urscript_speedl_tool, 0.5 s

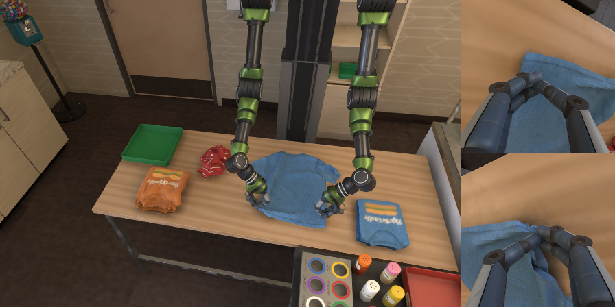R 59 1141 754, 11 98 -16, -91 16 38, 0, tips 0 -4 141, 12 6 144, -12 7 144. L 317 1135 697, -26 96 -8, -96 -26 2, 0, tips 0 2 144, 12 -4 146, -12 -4 146. Base. Camera 1190, -4 73 68, 100 6 0

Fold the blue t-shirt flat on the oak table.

speedl(in_tool([-0.002, 0.000, -0.005, 0.00, 0.00, 0.00]), a=5) # right
rq_move(255) # right
set_thumb([0.000, 0.000, 0.000]) # right
set_index([0.000, 0.000, 0.000]) # right
set_middle([0.000, 0.000, 0.000]) # right
speedl(in_tool([-0.002, 0.001, -0.005, 0.00, 0.00, 0.00]), a=5) # left
rq_move(255) # left
set_thumb([0.000, 0.002, 0.000]) # left
set_index([0.000, -0.003, 0.000]) # left
set_middle([0.000, -0.002, 0.000]) # left
set_base([0.000, 0.000, 0.000])
